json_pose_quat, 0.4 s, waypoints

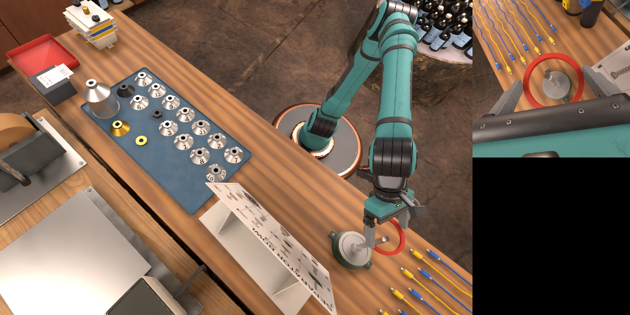R 515 505 238, 8 64 -77, 99 -12 0, 105. Base. Camera 961 377 874, -31 -35 -88, -84 53 8
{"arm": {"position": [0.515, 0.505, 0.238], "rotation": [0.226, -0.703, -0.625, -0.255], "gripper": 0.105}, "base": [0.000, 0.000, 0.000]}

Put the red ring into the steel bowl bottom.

{"arm": {"position": [0.508, 0.520, 0.112], "rotation": [0.229, -0.702, -0.625, -0.255], "gripper": 0.095}}
